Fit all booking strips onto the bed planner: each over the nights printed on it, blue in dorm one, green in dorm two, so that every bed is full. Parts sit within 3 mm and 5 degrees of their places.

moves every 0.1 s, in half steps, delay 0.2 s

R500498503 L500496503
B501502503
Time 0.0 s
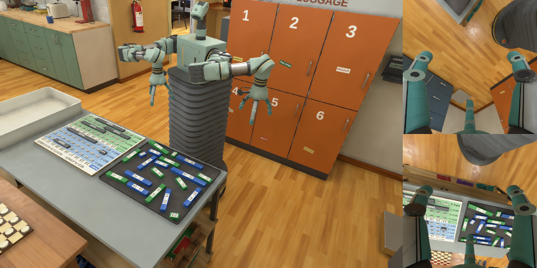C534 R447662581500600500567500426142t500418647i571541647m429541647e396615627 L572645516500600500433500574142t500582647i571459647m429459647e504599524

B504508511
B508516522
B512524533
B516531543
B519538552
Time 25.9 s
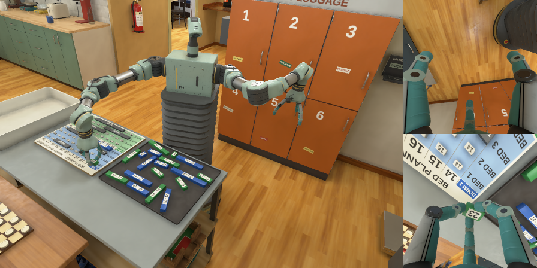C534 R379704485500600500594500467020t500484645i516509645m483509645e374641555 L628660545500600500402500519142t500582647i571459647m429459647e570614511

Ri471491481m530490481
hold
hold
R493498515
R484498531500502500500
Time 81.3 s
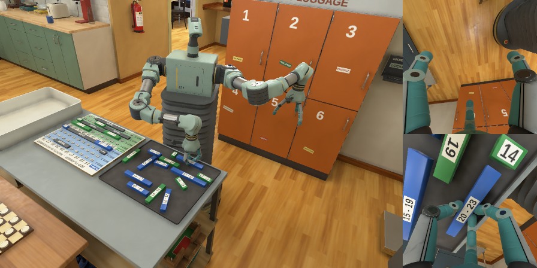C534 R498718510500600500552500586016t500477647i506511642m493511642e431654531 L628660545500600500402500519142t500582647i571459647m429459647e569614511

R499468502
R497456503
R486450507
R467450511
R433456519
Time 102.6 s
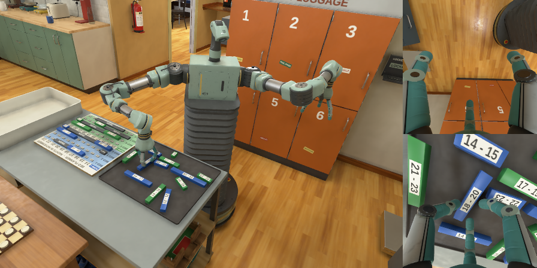C534 R441713500500600500581500441041t500472646i524514647m475514646e391645549 L670660560500600500400500499142t500582647i571459647m429459647e620615514

R500520500
R499520502
R500516503
R500508503
hold
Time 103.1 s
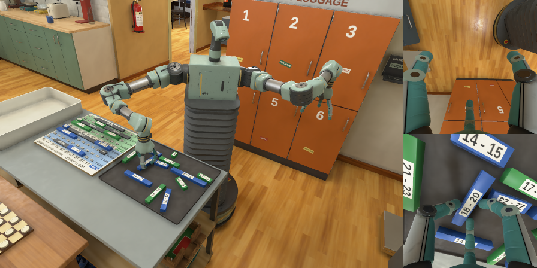C534 R441718500500600500581500441041t500472646i524514647m475514646e391647549 L670660560500600500400500499142t500582647i571459647m429459647e620615514

hold
Rt500504500i496498500m503498500
Rt500511500i489494500m510494500
R500500503t500511500
Rt500501500i498498500m510494500
Rt500506497i495495496m504496497
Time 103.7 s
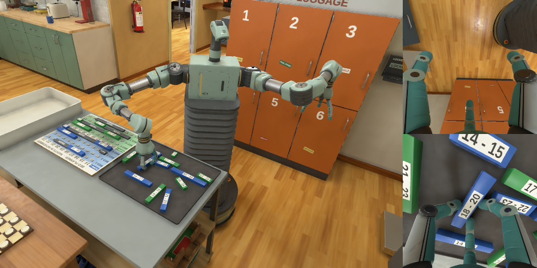C534 R441718500500600500581500441031t500476647i520512647m480513647e391647549 L670660560500600500400500499142t500582647i571459647m429459647e620615514

Rt500514493i485489490m512490491
Rt500523489i476484485m519486486
Rt500524488i478484485m520484486
R500498500t500523489i482485487m518486488
Ri488486490m512487490
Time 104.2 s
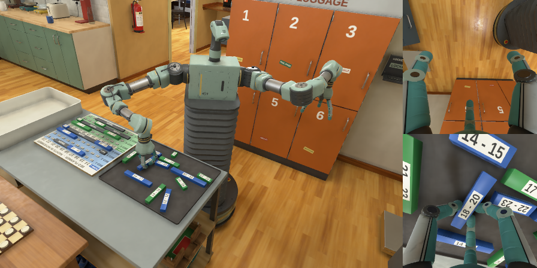C534 R441719500500600500581500441018t500476647i508511643m490511643e391647549 L670660560500600500400500499142t500582647i571459647m429459647e620615514

hold
hold
R499490502i490485491m511486491
R500482503e498484496
R500468503e498482496
R497458503e497478497
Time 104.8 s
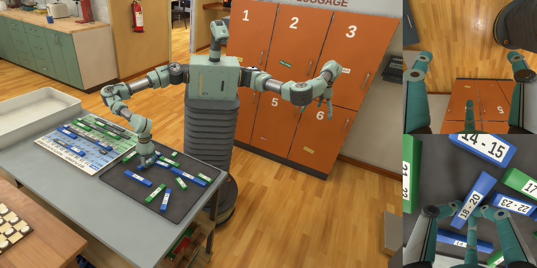C534 R441718500500600500581500441016t500476647i505510642m493510642e391646549 L670660560500600500400500499142t500582647i571459647m429459647e620615514

R486450507500494500500
R471448512500486500500
R441454523500474500500i490484490m510485490
R410464531500460500500
R381478543500448500500
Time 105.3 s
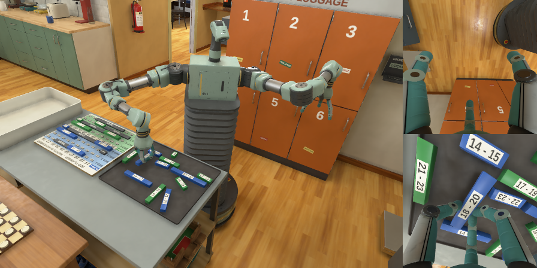C534 R438708501500600500584500446016t500476647i505510642m493510642e388640553 L670660560500600500400500499142t500582647i571459647m429459647e620615514

R365490547500442500500
R358496552500438500500
R356498551500436500500
R356498551500434500500t500524488i491483490m509484491
R356498551499434502500
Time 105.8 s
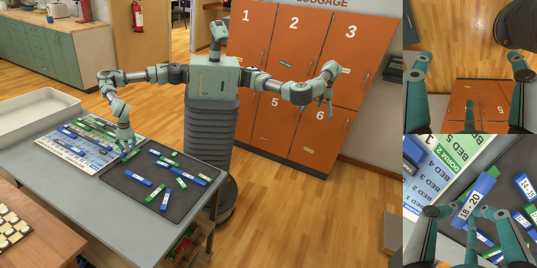C534 R409705511501600500599499485016t500476647i505510642m493510642e380633577 L670660560500600500400500499142t500582647i571459647m429459647e620615514

R355496552499434502500
R355496552499434502500
R356496551499434502500
R356498551499434502500
R356498551500434503500
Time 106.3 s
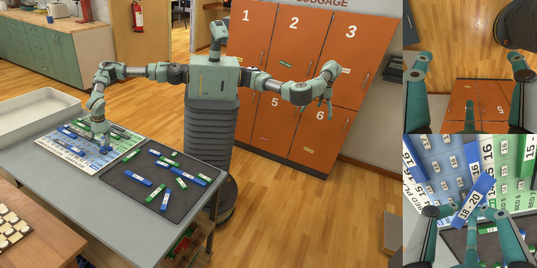C534 R375705523501600500593499536016t500476647i505510642m493510642e378628592 L670660560500600500400500499142t500582647i571459647m429459647e620615514

R359500550500434503500i492483491
R372506548500440503500
R388510541500448500500
R417514532500460500500
R446516520499474502500i492482491m508483492
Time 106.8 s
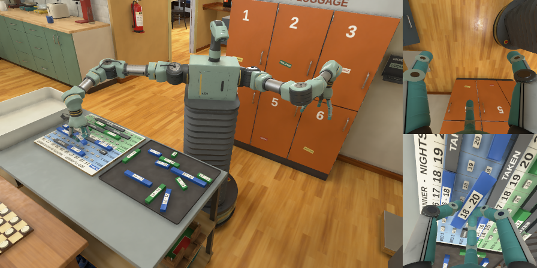C534 R343706534501600500565500576016t500476647i505510642m493510642e378628591 L670660560500600500400500499142t500582647i571459647m429459647e620615514

R474510512500486503500
hold
hold
hold
R502496501
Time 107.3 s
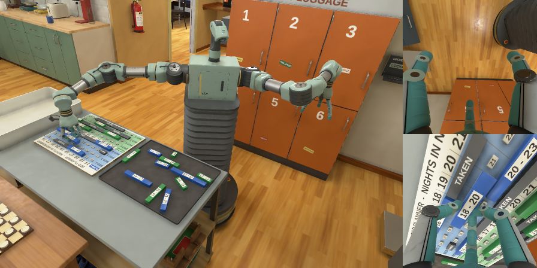C534 R333709538500600500552499586016t500476647i505510642m493510642e378630588 L670660560500600500400500499142t500582647i571459647m429459647e620615514

Ri493482491m507483491
R502504501499500502500
R503516503496498502500
R503524503495498503500
R502520504496498502500
R502510501
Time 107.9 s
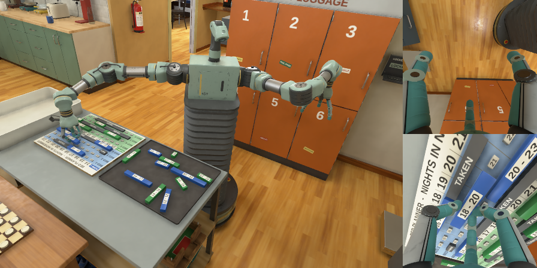C534 R334711537500600499551501586016t500476647i506510642m493510642e378630588 L670660560500600500400500499142t500582647i571459647m429459647e620615514

R502504501
Rt500513494i495494496m505494496
Rt500501500i499500500m501500500
R502498501t500498500i501501500m499501500
Rt500497500i503501500m498501500
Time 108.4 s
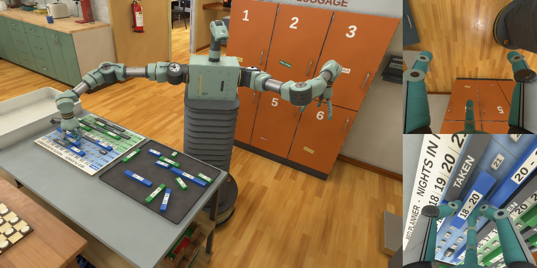C534 R333714537499600498551502586016t500475647i506510642m493510642e378631588 L670660560500600500400500499142t500582647i571459647m429459647e620615514

Rt500497500i504501500m497501500
Rt500496500i511503502m491503502
Rt500496499i513503503m488503503
Ri512502503m489502503
Rt500496500i508501502m492501502
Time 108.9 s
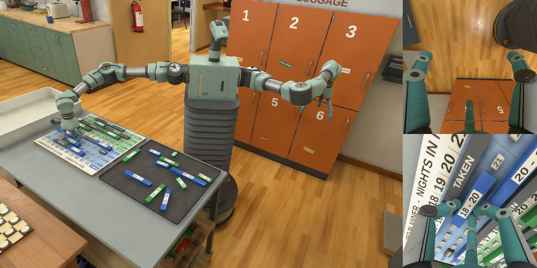C534 R333714537499600498551502586027t500472647i513513643m487512643e378631588 L670660560500600500400500499142t500582647i571459647m429459647e620615514

Ri505500502
R503496503i503500501m497500501
Rt500497501i503500501
Rt500497501i503501501
Ri503501501
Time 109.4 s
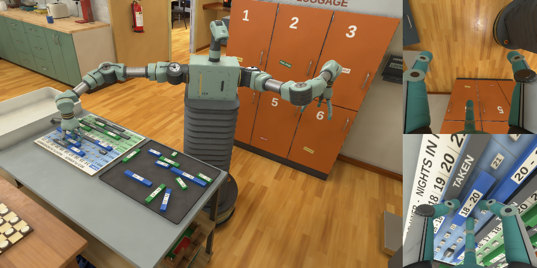C534 R334714537499600498551502586040t500469646i522513646m477514646e378631588 L670660560500600500400500499142t500582647i571459647m429459647e620615514

R502498501
Rt500498501i503501501
R502496501t500494501i507504501m496502500
R502492501t500493501i508504501
R502488501t500492501i509505501
R500478503t500501500i507504500
R503470503t500506499i502501500m501500500
R513468498500494500500t500505499i494496499m505497499
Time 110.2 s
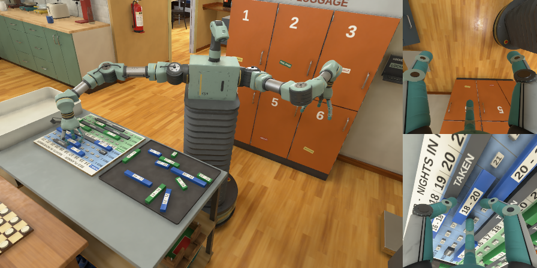C534 R334713537499600498551502586052t500462647i528516647m473516646e378630589 L670660560500600500400500499142t500582647i571459647m429459647e620615514

R530472489500486500500t500509497i484491495m512493496
R561478476500470500500t500502500i498499500m499500500
R588482462502456501500
R614488450502444501500i506504502
R629494445502436501500m497502501
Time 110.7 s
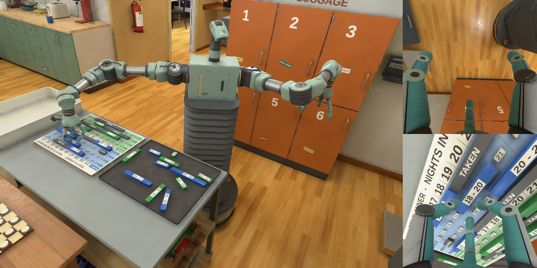C534 R341707534499600498540502592037t500471646i522513645m478512645e378628592 L670660560500600500400500499142t500582647i571459647m429459647e620615514

R637496441500432500500
R640498441500432500500
R640496438501432498500
R639496440501432498500
R639498440501430498500
